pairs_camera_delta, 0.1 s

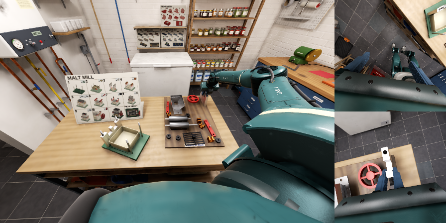R 280 -135 836, -1 32 95, 100 -2 2, 16. L -372 136 129, 0 73 68, 85 -36 39, 110. Base. Head -32 43. Camera 555, 0 -73 -68

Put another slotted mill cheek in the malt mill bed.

R: position x=-1 y=-5 z=-5 rotation rx=+0.0 ry=-0.1 rz=+0.0 grip=-15 | base forward=+0 left=+0 turn_left=+0.0 | head pan=+0.2 tilt=+0.0
